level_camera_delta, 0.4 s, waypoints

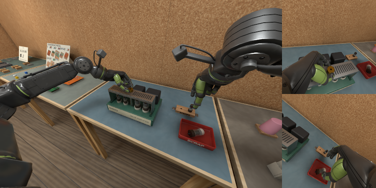R 199 220 262, 0 100 -1, 41 1 91, 53, tips 15 13 124, 24 80 125, 7 81 125, -10 41 66, -21 39 59. L -59 268 406, 62 73 -30, -41 -2 -91, 11, tips 15 -28 124, 16 -65 125, 7 -44 63, -10 -42 56, -22 -42 51. Camera 449, 0 60 80, 100 0 0

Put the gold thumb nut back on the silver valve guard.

R500500500500500500501t500500500i500500500m500501500r500500500l500500500 L500505500500500500489t502484495i502516495m500500500r500500500l500500500
